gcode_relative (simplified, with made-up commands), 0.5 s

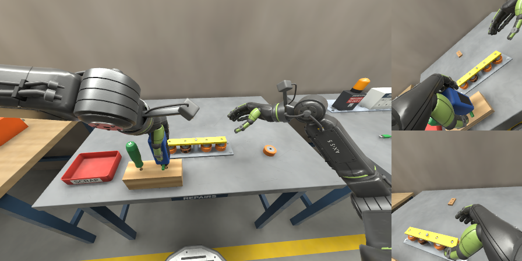R 497 -183 157, 1 75 -67, 100 -1 0, 73, tips 15 3 125, 21 91 126, 4 91 125, -12 92 122, -28 93 108. L 370 72 182, -1 -1 -100, -100 5 1, 65, tips 15 -7 124, 21 -87 126, 4 -87 126, -13 -87 122, -27 -89 109. Base. Head -4 41. Camera 106 -7 462, 76 -5 -65, -7 -100 0

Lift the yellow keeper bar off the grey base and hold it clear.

T1 G91 G1 X0.0 Y0.0 Z0.0 A0.0 B0.0 C0.0 S72.8
T2 G91 G1 X-0.6 Y0.3 Z51.7 A0.0 B0.0 C0.0 S73.6
T2 M100 (thumb) -0.1 2.4 0.0
T2 M100 (index) 0.0 -2.1 0.0
T2 M100 (middle) 0.0 -2.6 0.0
T2 M100 (ring) 0.0 -2.7 0.0
T2 M100 (little) -0.4 -2.1 -1.0
